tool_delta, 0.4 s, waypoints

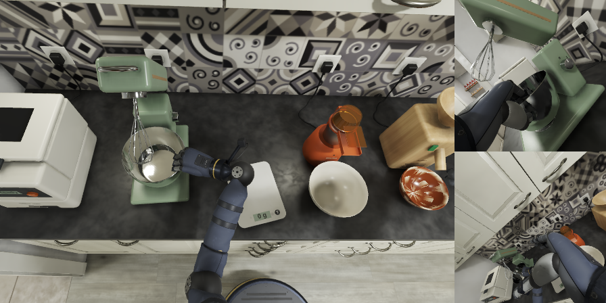R 310 297 76, -93 23 28, 32 15 94, 96, tips 15 -12 123, 21 106 124, 4 106 125, -13 107 122, -28 104 102. L -114 766 345, -53 83 20, 78 56 -27, 0, tips 16 -36 123, 21 -53 124, 5 -49 122, -12 -50 121, -27 -63 109. Camera 895, 3 89 45, 100 -4 0

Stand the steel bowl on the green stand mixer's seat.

R500499499 L500499498501499501505t500504500i499497500m500497500r500496500l500497500
